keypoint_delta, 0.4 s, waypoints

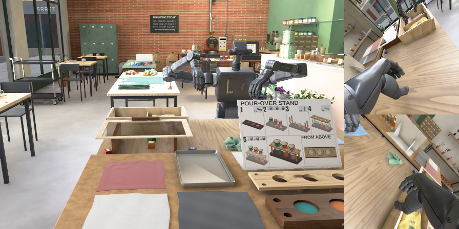R 182 337 1919, 0 100 0, 24 0 -97, 36, tips 15 21 124, 21 72 125, 4 72 125, -13 73 121, -28 75 109. L 530 379 1872, -4 100 -2, 90 4 44, 34, tips 15 -22 124, 21 -71 125, 4 -72 126, -13 -72 122, -28 -74 109. Base. Camera 1391, 0 26 97, 100 0 0

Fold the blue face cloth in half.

R500500500499500504502500495t500500500i500500500m500500500r500500500l500500500 L500500500505500502497500498t500500500i500500501m500500500r500500500l500500500 B494594508
